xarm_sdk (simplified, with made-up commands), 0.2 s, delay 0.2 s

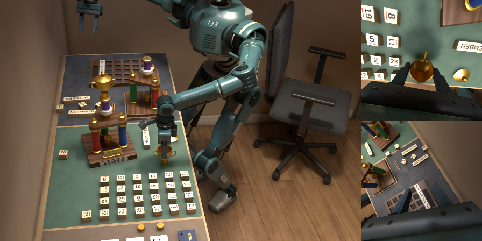R 467 -403 276, 36 30 -88, 64 -77 0, 54. L 556 298 76, 0 0 -100, -63 -78 0, 57. Base. Camera 1368 1315 1202, -52 -60 -60, -77 63 4
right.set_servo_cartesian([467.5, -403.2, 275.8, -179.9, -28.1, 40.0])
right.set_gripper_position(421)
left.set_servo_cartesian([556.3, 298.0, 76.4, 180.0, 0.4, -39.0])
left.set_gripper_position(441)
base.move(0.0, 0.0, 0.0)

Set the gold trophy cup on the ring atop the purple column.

left.set_servo_cartesian([551.6, 289.1, 120.8, 180.1, 0.1, -36.6])
left.set_gripper_position(364)
base.move(0.0, 0.2, 0.0)
